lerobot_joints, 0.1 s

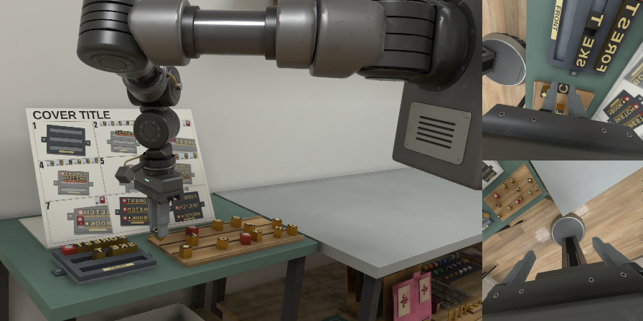R joints 140 3 -89 116 -66 46 -147, 316 8 451, 0 0 -100, 0 -100 0, 110. L joints 84 67 -108 102 -64 -3 52, 439 466 65, 2 -9 -100, 95 31 0, 20. Torso joints 800. Camera -509 710 430, 90 -39 -21, -37 -92 10
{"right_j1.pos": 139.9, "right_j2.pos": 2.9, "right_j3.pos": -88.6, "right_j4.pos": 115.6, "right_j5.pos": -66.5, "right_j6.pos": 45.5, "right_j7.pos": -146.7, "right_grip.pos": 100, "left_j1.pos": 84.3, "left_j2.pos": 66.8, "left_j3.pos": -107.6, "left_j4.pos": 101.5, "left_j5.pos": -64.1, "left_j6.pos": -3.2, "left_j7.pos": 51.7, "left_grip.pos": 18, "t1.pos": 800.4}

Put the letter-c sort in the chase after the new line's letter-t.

{"right_j1.pos": 140.0, "right_j2.pos": 3.0, "right_j3.pos": -88.6, "right_j4.pos": 115.4, "right_j5.pos": -66.5, "right_j6.pos": 45.7, "right_j7.pos": -146.9, "right_grip.pos": 100, "left_j1.pos": 89.1, "left_j2.pos": 54.4, "left_j3.pos": -116.0, "left_j4.pos": 105.1, "left_j5.pos": -76.8, "left_j6.pos": -12.1, "left_j7.pos": 69.5, "left_grip.pos": 0, "t1.pos": 799.4}
